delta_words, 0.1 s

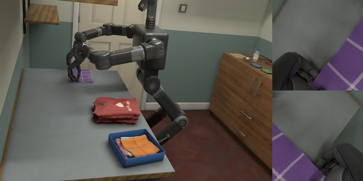R -368 760 2062, 29 95 7, -85 29 -44, 13, tips 15 33 124, 21 61 125, 4 62 125, -13 60 122, -27 62 109. L -311 762 1838, 29 95 -9, 96 -29 -2, 6, tips 15 -37 124, 21 -58 125, 4 -58 125, -13 -58 122, -28 -59 110. Base. Camera 784, 5 40 92, 99 -13 0

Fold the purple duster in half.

R left 4 up 1 near 2 open 9t500496500i500504500m500503500r500505500l500506500 L left 4 up 1 tipaway 0 open 8t500504500i500497500m500497500r500496500l500496500 B500500500
